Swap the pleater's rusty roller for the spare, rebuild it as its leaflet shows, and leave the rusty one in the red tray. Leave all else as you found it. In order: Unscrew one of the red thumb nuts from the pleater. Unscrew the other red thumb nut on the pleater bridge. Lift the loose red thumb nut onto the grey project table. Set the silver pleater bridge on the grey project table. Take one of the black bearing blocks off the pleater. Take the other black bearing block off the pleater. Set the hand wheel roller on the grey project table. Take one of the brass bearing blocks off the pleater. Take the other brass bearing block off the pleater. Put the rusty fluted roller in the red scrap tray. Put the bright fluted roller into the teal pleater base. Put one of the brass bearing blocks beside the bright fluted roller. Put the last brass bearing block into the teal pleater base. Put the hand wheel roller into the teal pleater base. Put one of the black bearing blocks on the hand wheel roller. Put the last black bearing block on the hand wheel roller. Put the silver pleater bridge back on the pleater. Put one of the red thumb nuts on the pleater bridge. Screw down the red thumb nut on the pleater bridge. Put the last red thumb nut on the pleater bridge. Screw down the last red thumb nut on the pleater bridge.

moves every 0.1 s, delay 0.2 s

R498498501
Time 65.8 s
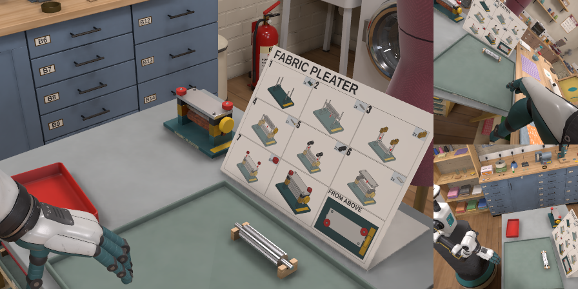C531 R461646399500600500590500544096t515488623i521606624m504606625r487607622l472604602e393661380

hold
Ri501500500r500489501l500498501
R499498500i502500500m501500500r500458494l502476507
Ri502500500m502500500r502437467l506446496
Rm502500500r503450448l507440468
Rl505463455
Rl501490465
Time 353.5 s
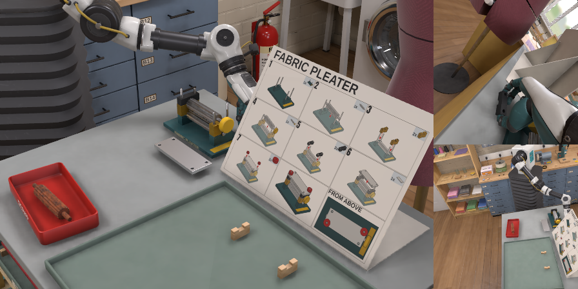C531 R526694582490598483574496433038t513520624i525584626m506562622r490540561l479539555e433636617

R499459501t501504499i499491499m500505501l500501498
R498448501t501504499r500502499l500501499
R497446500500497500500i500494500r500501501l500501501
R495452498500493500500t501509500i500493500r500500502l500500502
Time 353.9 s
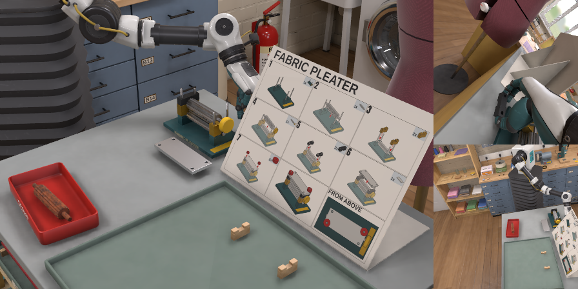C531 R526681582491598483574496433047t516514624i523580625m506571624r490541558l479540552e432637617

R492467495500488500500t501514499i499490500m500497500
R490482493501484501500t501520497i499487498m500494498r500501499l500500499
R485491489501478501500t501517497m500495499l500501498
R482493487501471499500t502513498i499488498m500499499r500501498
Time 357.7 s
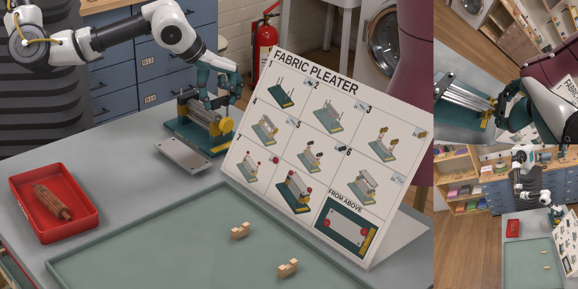C531 R508667566511599487588497547046t516514625i524581626m506570625r490543556l478542551e405635569

Rt501508499i499492499
R499500501t501506499i499493499m500501500
R499503501m500502500r500499501l500499501
R499506501r500499502l500499502
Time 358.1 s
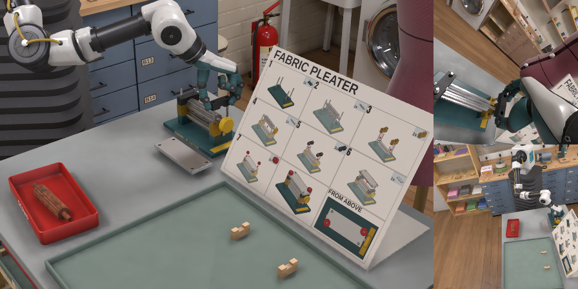C531 R508667566511599487588497547046t515514624i524580626m506570625r490543557l479542552e405635569

R499506501t501510499i499491499m500499500
R499504501t502515498i499489499m500496499r500500499l501500500
Rt502516498i499488499r500501498l500501498
Rt502515498
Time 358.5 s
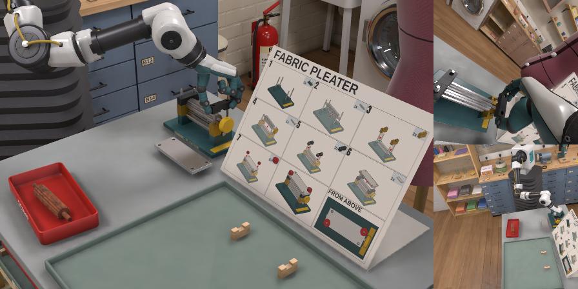C531 R508669566511599487588496547046t515514624i524580626m506571625r490542559l478541553e405636570

Rt502512499i499489499r500501498
Rt502509499i499490499m500502500
Rt502507500i499491499
R500499501t502504500i499492499m500503501r500500501
R500505501t502505500r500499502l501499501
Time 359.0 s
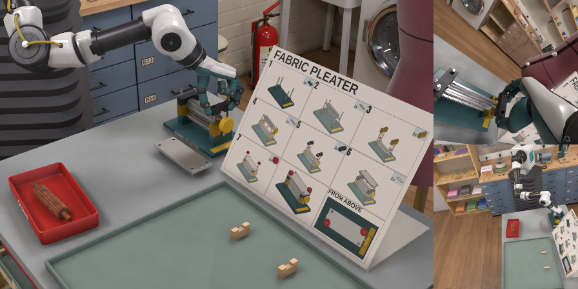C531 R507670566511599487588497547044t515516624i524581626m506568624r490543556l478542551e404636570

R499513501t502508499i499491499
R499515501t502511499i499491499m500499500r499500500
R499511501l500501499
R499505501i499490499r500501498
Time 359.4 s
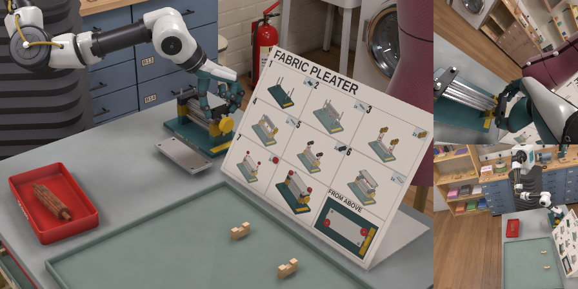C531 R508674566511599487588497547046t515514625i524580625m506571625r490542558l479541552e404638572

Ri499491499
hold
Rt501510499
Rt501508499i500493499
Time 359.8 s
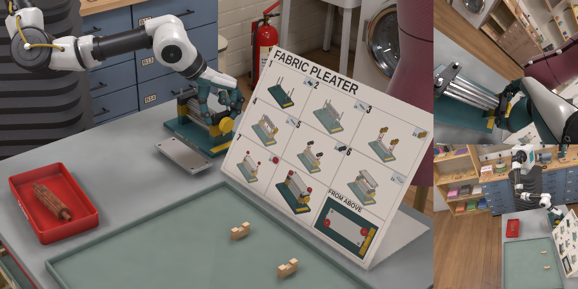C531 R508676566511599487588496548046t515514625i523580625m506571625r490543556l478542551e404638573

Rt500503500i500497500m500499500
R499499501500501500500t500499500i500501500m500501500
Rt500497500i500503500m500503500
R499498501t500495500i500505500m500505500
R499489501t501490500i500511500m500517500r500500503l500500502
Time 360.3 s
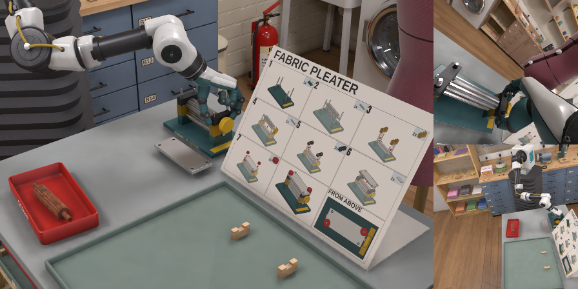C531 R508677566511599487588496547049t515513625i524582626m506572625r490543556l478542551e404638573

R499478501t500493500i500506500m500516500r500499504l500499503
R499467501i500501500m500510500r500498507l501497504
R497463500500499500500t500499500i500499500m500503500r500499504l501498505
R490471494501497501500i500499500r500500503l500500503
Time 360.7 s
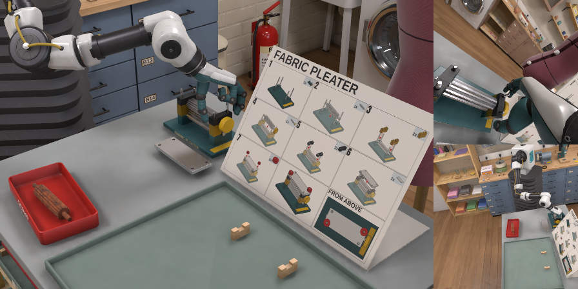C531 R507671566511599487588496547070t515505625i524590626m506588625r490542559l478541553e404636570

R480485487503495503500r500500502l500500503
R472496481505493504500
R469501479505492505500r500500502
R470504480505492505500r500499501l500500501
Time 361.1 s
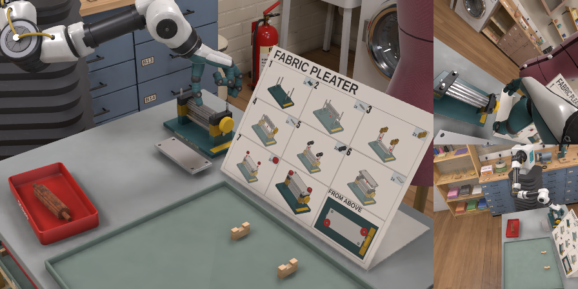C531 R502662562509599490586498551070t515504625i524589626m506589625r490541564l478539558e398626558

R473507482505493504500r500499501
R478519486504495504500r500499501
R484531490502496503500
R490537495501497502500
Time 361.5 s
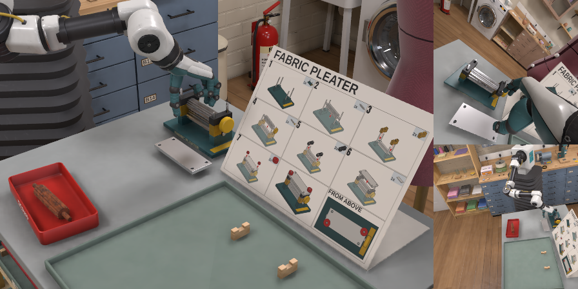C531 R490665553503600497580499560070t515504625i524589626m506589625r490540566l478539559e391615548

R494535497
R497527499501499501500
R498517500
R498507501
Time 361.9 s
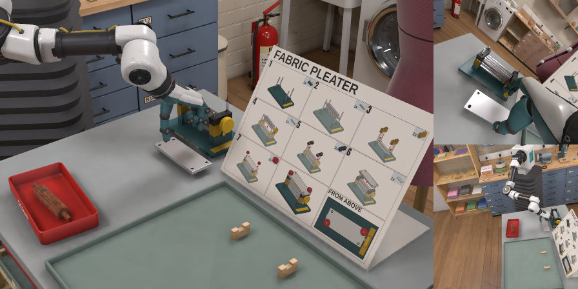C531 R486679551501600499578500563070t515504625i524589626m506589625r490540566l478539559e391621551

R499501501
hold
hold
hold
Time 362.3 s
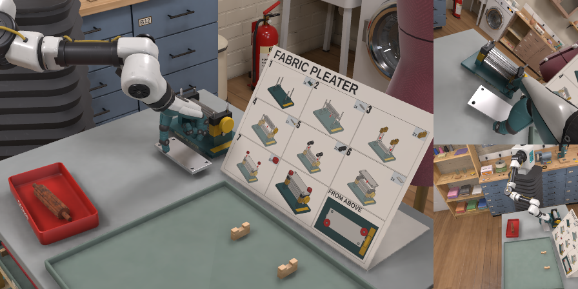C531 R485684550500600500577500563070t515504625i524589626m506589625r490540566l478539559e392624554

hold
hold
R500498500
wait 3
R500507501
R500516501
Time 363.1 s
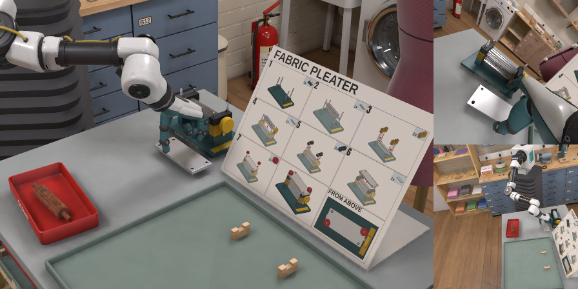C531 R486684550500600500577500563070t515504625i524589626m506589625r490540566l478539559e392624554

R499518500
R499514500t500505500i500495500m500494500
R500507501499501500500t500511500i500489500m500488500
Rt500511500i500489500m500488500
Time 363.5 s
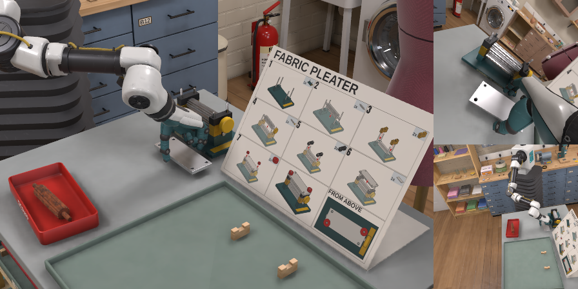C531 R486690550500600500577500563070t515504625i524589626m506589625r490540566l478539559e394627557

Rt500510500i500489500m500489500
Rt500499500i500500499m500499500
Rt501514498i499495499m500495498r500500498l501500499
Rt502529494i499489498m500489496r500500497l501500497
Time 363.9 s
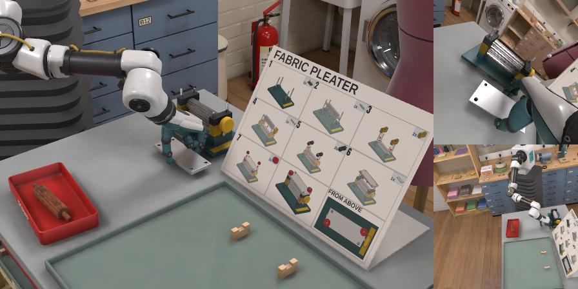C531 R486692550500600500578500563052t515511625i524578626m506579626r490540566l478539559e394628558

Rt503538490i498483497m499483495r500500497
Ri498482497r500500497l501500497
Rt502537489i498479496m499480494r500500497
Rr500500497l500501498
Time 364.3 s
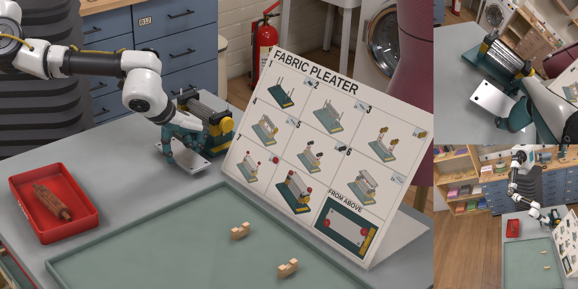C531 R486692550500600500578500563050t516514624i523579625m506579625r490540563l479539556e394628558

R499496501r500500497l500500498
R499487501
R500476502r500501497l500501498
R501463504
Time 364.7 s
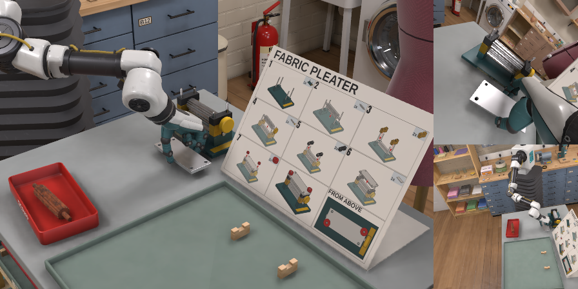C531 R486691550500600500578500563050t515514624i523579625m506579625r491540559l479540554e394628558

R501454507
R502452509r499501499l500501499
R503457511
R507467518
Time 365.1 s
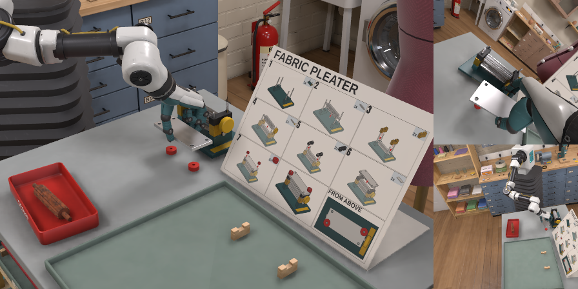C531 R486676551500600499578500563050t515514624i523579625m506579625r491541557l479541552e391621551

R511478526r500502499
R515489537
R518495544
R517498542
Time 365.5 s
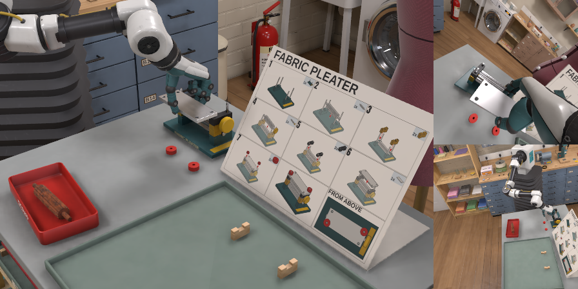C531 R491664562500600499578500563050t515514624i523579625m506579625r490543556l478542551e394620552

R514498535
R510499525
R506500516
R502500508
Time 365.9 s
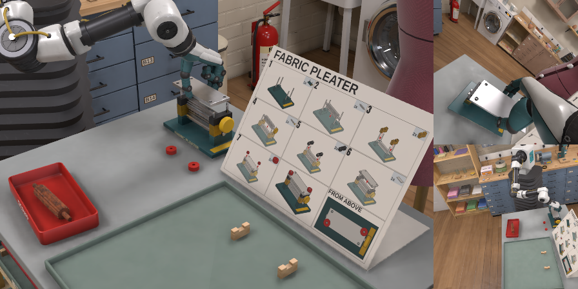C531 R497664577500600499578501563050t515514624i523579625m506579625r490543556l478542551e402633565

hold
hold
hold
hold
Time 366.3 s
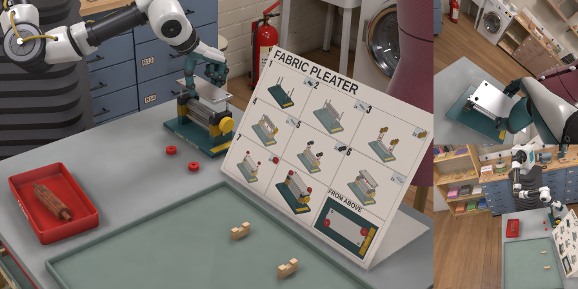C531 R498664579500600499578500563050t515514624i523579625m506579625r490543556l478542551e403634567

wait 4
R498498501
hold
R499498501
hold
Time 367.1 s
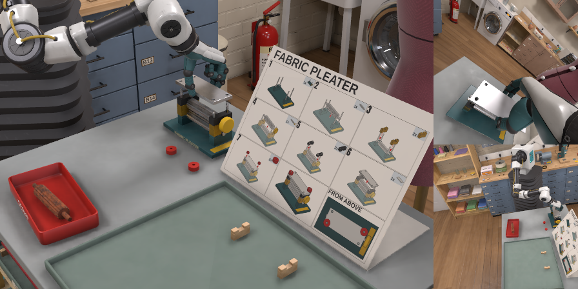C531 R497665579500600499578500563050t515514624i523579625m506579625r490543556l478542551e403634566

hold
R499503502
R499507502
R499508502
R500505501
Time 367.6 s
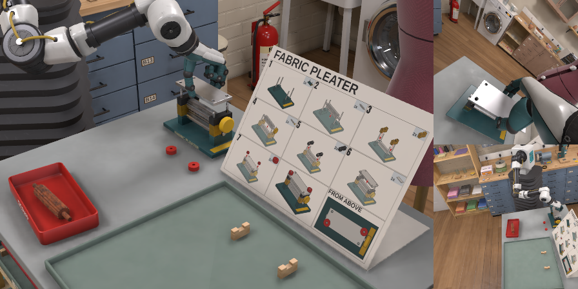C531 R497667579500600500578500563050t515514624i523579625m506579625r490543556l478542551e402635567

hold
hold
R499498501
hold
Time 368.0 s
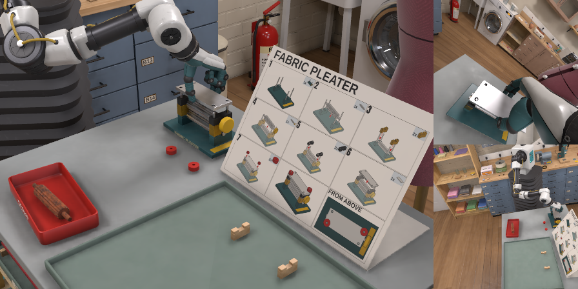C531 R497669579500600500578500563050t515514624i523579625m506579625r490543556l478542551e402636568

hold
R499501501
R499505501
R499506501
R499504501
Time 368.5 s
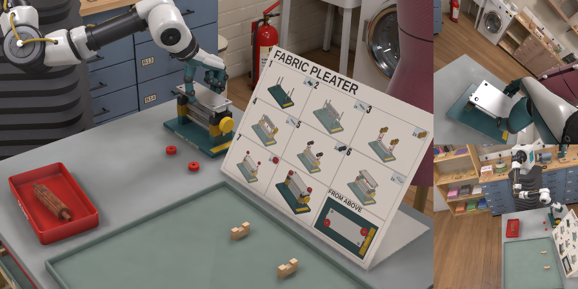C531 R497670579500600500578500563050t515514624i523579625m506579625r490543556l478542551e402636569

hold
R499499501
hold
hold
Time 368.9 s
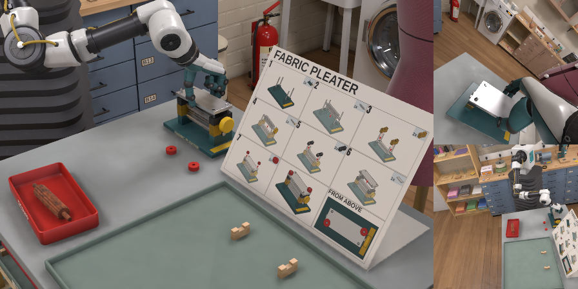C531 R497672579500600499578500563050t515514624i523579625m506579625r490543556l478542551e402637569

R499494501
R499491501
R499492501
hold
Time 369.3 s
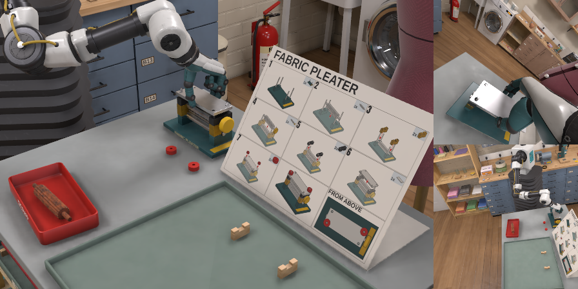C531 R497671579500600500578500563050t514514624i523579625m506579625r490543556l478542551e402636569

hold
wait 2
R500498501501500501500
R500500501
R500502501501500500500
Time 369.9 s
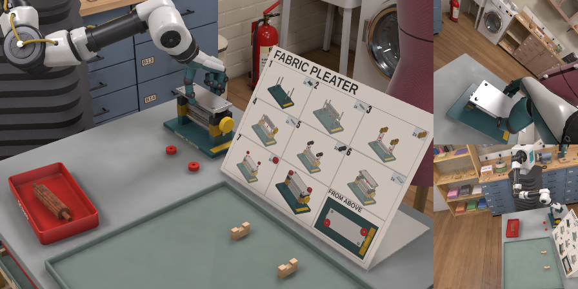C531 R497670579500600500578500563050t514514624i523579625m506579625r490543556l478542551e402636569

R500503501
R499501501
hold
hold
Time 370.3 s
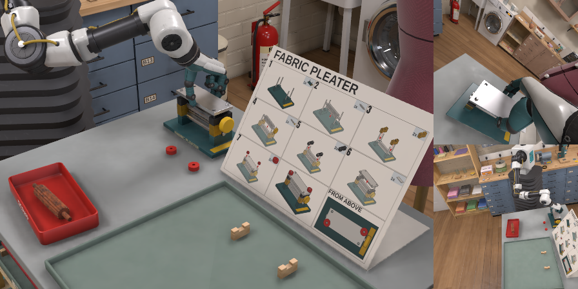C531 R498672579499600501578500563050t514514624i523579625m506579625r490543556l478542551e403636569

hold
R499502501
R499506501
R499505501
R500500501
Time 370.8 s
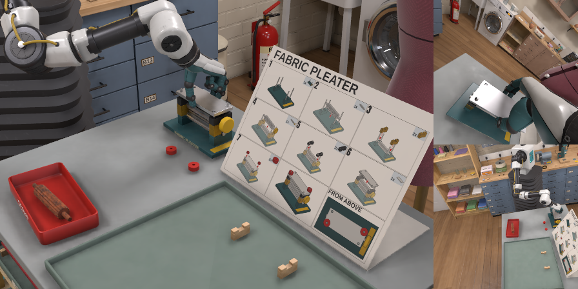C531 R497673579499600501578500563050t514514624i523579625m506579625r490543556l478542551e402637570

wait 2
Rt501520497i500490499m500490498
Rt500501500i500499500m500499500
Rt500498500i500502500m500502500
R499498501t500496500i500504500m500504500
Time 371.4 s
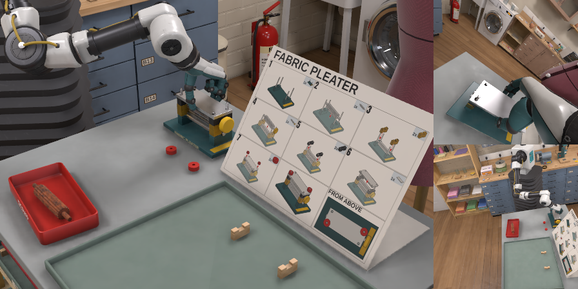C531 R498674579499600501578500563052t515513624i524579625m506579625r490543556l478542551e402637570

R499489501t500490499i500510500m500510500r500499502l500499502
R499478501i500510500m500510500r500500504l500498504
R497471498t500496500i500504500m500504500r500499503l500499503
R492472494t501508501i500493500m500493500r500498508l501499506
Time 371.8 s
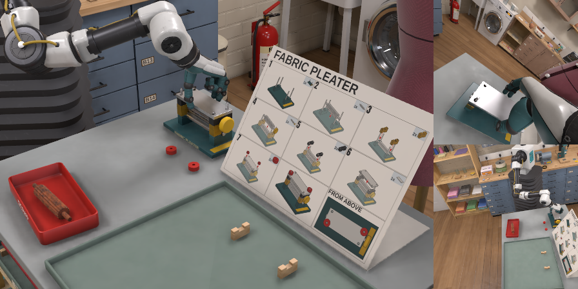C531 R498671579499600501578500563066t514506624i524586625m506586625r490542557l478541552e402636569

R482483483t501514501i500488500m500488500l501499505
R473495474500499500500t500512500i500488500m500488500
R468504469t500503500i500498500m500498500
R469510471500500499500t501514498i499493499m500493499r500500498l500500499
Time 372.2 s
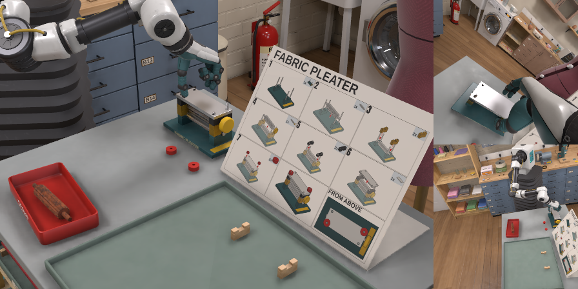C531 R493663574499600501578500563053t515513625i524580625m506580625r490540565l479539559e399629560

R476524477t500499500i500499500m501500500r500500501l501500500
R483536485t501512498i500492499m500492499r500500499l500500499
R489540491t499497501i501501501m500501501r500500501l500500501
R493535494499500500500
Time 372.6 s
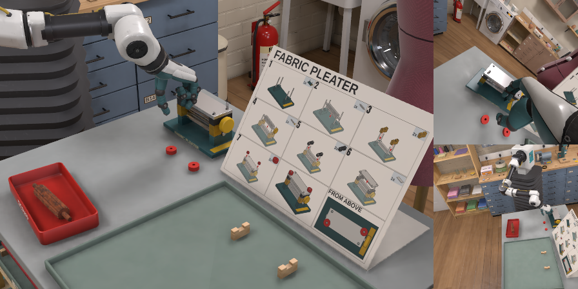C531 R481671562500600501577500563040t515520624i523575625m506575625r490540566l479539559e385611545

R496525496
R497515498i500501500m500501500
R498506500
R499501501
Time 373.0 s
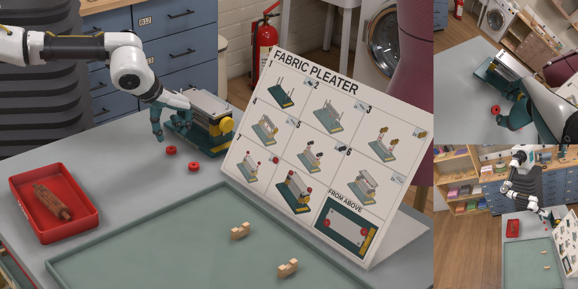C531 R479684559500600500577500563041t515519625i524575626m506575626r490540566l479539560e383619549

hold
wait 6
R501508501
R500517500
R500518500
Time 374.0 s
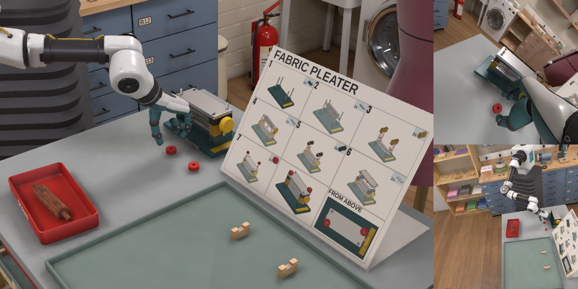C531 R478686559500600500577500563042t515519625i524575626m506575625r490540566l479539560e383621550

R500513500t500507500i500493500m500494500
R500507501t500513500i500487500m500488500
Rt500513500i500486500m500488500
Rt500506500i500493500
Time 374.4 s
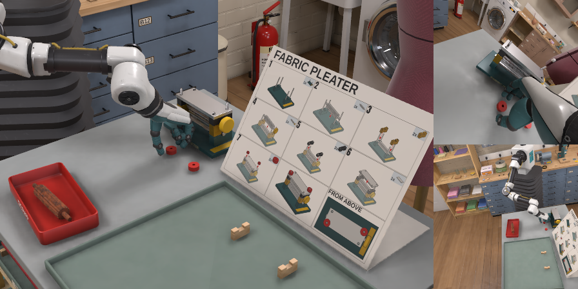C531 R478693558500600500577500563035t515522625i524571626m506572626r490540566l479539560e384627555

Rt500500499
Rt501509497i499495498m500497498r500500499l500500499
Rt502517495i498492497m500494497r500500497l501500497
Rt502522493i498490496m500492496
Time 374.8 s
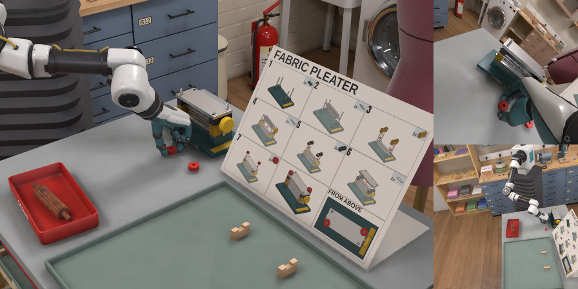C531 R478694558500600500577500563020t515528625i524563626m506564626r490540566l479539560e384627555

Rt502520494r500500497l501501497
Rr500500497l501500497
Rr500500497l500500498
R500497501t503519494r500500497l500500498
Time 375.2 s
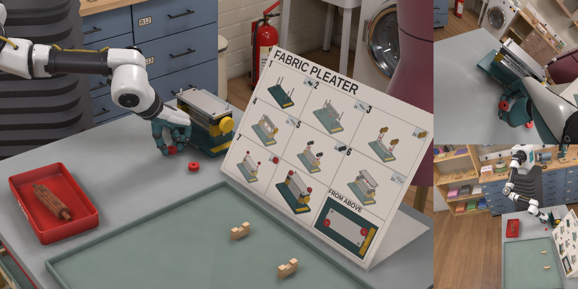C531 R478694558500600500577500563017t514531624i524562625m506564625r490540563l479539557e384627555

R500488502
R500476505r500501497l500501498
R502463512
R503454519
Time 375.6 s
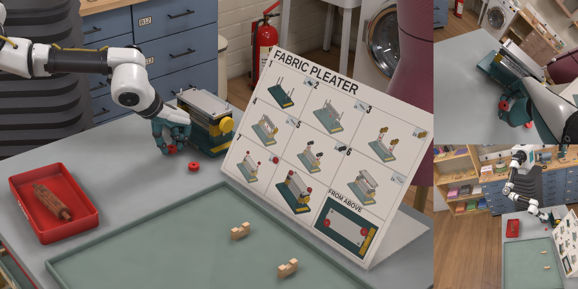C531 R479690559500600500577500563017t514530624i524561625m506563625r490540559l479540554e384624552

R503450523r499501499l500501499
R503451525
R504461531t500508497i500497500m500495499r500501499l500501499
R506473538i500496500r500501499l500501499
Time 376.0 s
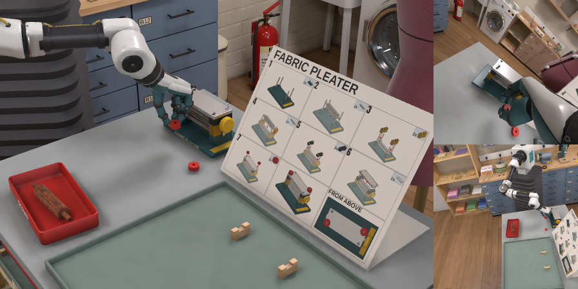C531 R480671566501600500577500563000t517544620i523554623m506557622r490541557l478541552e383610544

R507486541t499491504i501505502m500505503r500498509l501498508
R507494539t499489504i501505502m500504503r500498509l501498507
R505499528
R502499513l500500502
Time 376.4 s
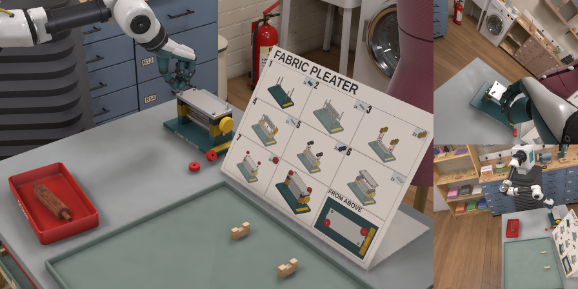C531 R482662582500600500578500563001t516541622i524557625m506558624r490540561l479540556e387623552

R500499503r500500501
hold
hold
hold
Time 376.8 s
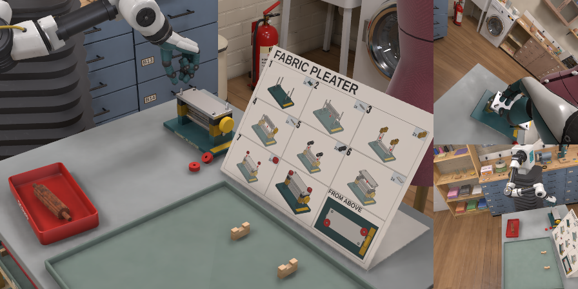C531 R482662587500600500578500563010t515535624i524560626m506559625r490540566l479539559e388627555

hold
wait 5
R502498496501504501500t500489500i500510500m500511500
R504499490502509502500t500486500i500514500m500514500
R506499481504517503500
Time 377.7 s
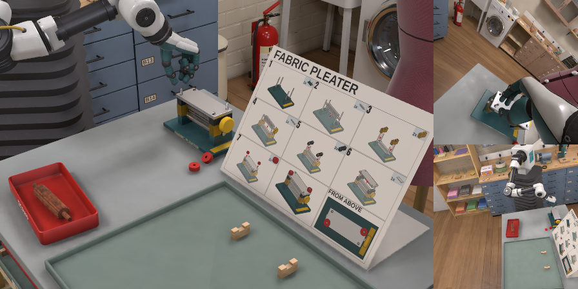C531 R483662587500600500578500563011t515534624i524560626m506559625r490540566l479539559e388627555

R508500473506523503500
R509499467508527503500
R509499464509529503500
R510499463509531502500
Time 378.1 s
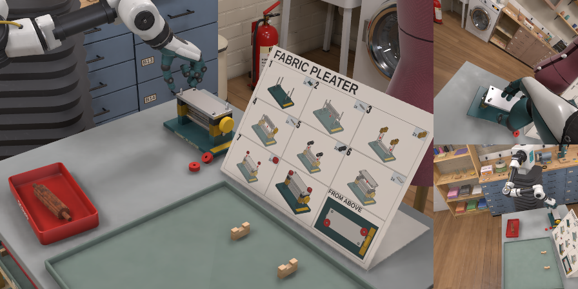C531 R485662579497600506590500544037t515521624i524573626m506573625r490540566l479539559e387622551

R510501463509531500500
R508505466511531499500
R507510471513531498500
R505517477514531496500
